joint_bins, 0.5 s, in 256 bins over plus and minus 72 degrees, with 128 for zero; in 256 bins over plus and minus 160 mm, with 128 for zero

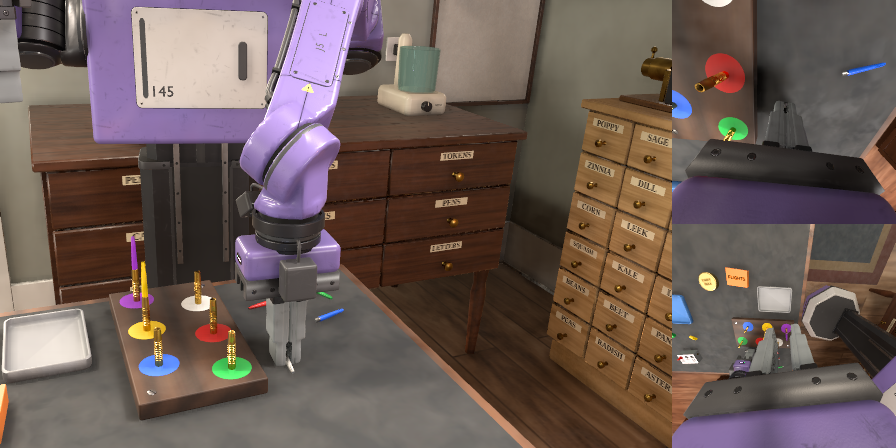R joints 121 44 81 92 -22 -127 -21, 503 -197 1066, 0 0 -100, -91 -42 0, 21. L joints 122 -13 15 69 9 -61 47, 583 63 812, 0 0 -100, -13 99 0, 5. Torso joints 664. Camera 1166 -35 1179, -91 23 -36, 22 97 5

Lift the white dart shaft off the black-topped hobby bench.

128 128 128 129 128 128 128 57 132 129 129 130 129 126 129 0 128
